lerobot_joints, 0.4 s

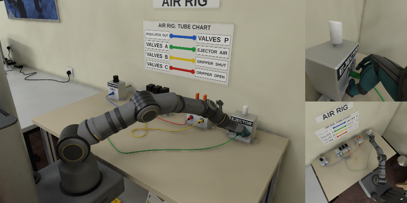R joints 40 61 27 57 101 -37 -55, 658 -349 39, 60 -2 -80, -4 -100 0, 19, tips 14 16 91, 14 59 92, 6 36 58. Torso joints 509. Base. Camera -288 -627 602, 71 58 -40, 63 -78 -3
{"j1.pos": 40.1, "j2.pos": 60.7, "j3.pos": 27.3, "j4.pos": 56.9, "j5.pos": 101.3, "j6.pos": -36.5, "j7.pos": -55.1, "grip.pos": 24, "thumb_x.pos": 13.9, "thumb_y.pos": 15.8, "thumb_z.pos": 90.6, "index_x.pos": 14.1, "index_y.pos": 58.7, "index_z.pos": 91.9, "middle_x.pos": 5.6, "middle_y.pos": 36.3, "middle_z.pos": 58.1, "t1.pos": 508.8, "forward.pos": 0.0, "left.pos": 0.0, "turn_left.pos": 0.0}

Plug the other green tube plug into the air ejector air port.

{"j1.pos": 40.4, "j2.pos": 59.0, "j3.pos": 27.5, "j4.pos": 58.7, "j5.pos": 101.4, "j6.pos": -36.7, "j7.pos": -54.7, "grip.pos": 19, "thumb_x.pos": 13.9, "thumb_y.pos": 20.0, "thumb_z.pos": 90.4, "index_x.pos": 14.1, "index_y.pos": 60.0, "index_z.pos": 91.7, "middle_x.pos": 5.1, "middle_y.pos": 36.7, "middle_z.pos": 62.6, "t1.pos": 508.8, "forward.pos": 0.0, "left.pos": 0.0, "turn_left.pos": 0.0}
